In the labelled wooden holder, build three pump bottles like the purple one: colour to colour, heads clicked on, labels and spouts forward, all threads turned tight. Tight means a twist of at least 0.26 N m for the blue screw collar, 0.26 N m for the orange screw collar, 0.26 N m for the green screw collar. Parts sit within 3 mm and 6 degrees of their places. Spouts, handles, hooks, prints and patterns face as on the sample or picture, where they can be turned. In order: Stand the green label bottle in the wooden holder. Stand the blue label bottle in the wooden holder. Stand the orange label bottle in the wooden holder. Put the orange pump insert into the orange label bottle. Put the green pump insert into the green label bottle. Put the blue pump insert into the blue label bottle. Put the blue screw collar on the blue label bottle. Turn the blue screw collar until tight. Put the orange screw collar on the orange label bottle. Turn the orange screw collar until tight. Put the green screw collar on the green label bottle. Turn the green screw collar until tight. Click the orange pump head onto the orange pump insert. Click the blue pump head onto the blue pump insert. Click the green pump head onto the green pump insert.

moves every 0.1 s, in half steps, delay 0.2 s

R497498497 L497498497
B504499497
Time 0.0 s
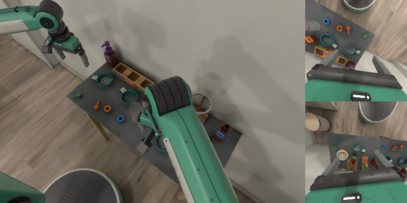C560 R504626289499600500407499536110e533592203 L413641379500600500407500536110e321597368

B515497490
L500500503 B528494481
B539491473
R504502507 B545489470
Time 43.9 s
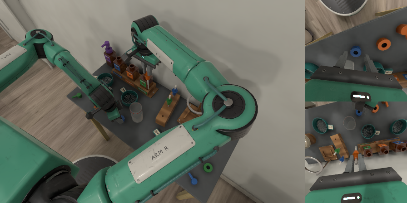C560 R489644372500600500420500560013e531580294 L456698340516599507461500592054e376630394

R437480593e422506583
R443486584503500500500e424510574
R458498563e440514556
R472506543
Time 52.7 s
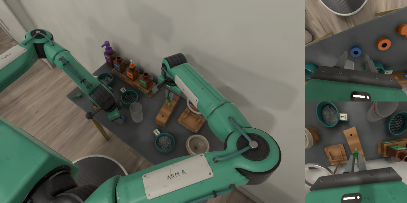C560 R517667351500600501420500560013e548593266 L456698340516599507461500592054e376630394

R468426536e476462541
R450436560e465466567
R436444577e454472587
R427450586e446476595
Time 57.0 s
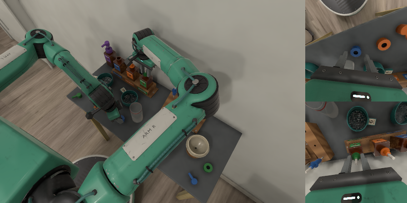C560 R489673388500600501420499560028e527595305 L456698340516599507461500592054e376630394

R499466499
R500448497
R503434494
R520438486503500497506e508466477
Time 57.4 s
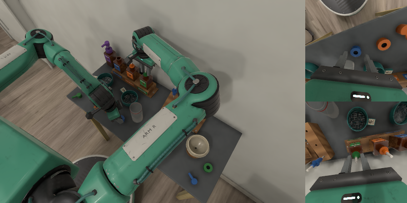C560 R489668388500600501420499560028e527592304 L456698340516599507461500592054e376630394

R546454470506500494500
R570474454510500493500
R589490444513500490500
R597500441513500490500
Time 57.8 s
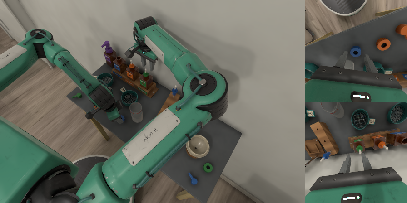C560 R499657382503600505420499560034e533586294 L456698340516598506461500592054e376630394

R593506442513500490500e547504415
R580514450511500491500e536506429
R562516460507500493500
R541520473
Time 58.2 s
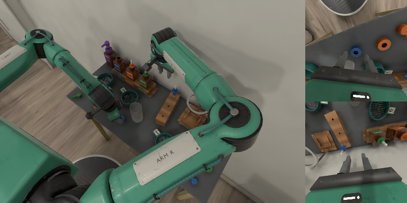C560 R519658369510598515420499560034e543587275 L456698340516599507461500592054e376630394

R521522487501500499500
R508518494501500499500
R500508497
hold
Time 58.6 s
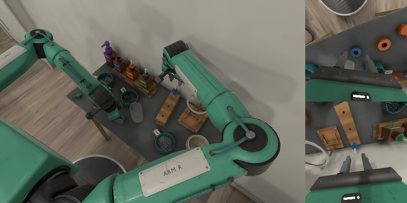C560 R525663366512598517420499560034e546590270 L456698340516599507461500592054e376630394

hold
hold
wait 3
R494498500
hold
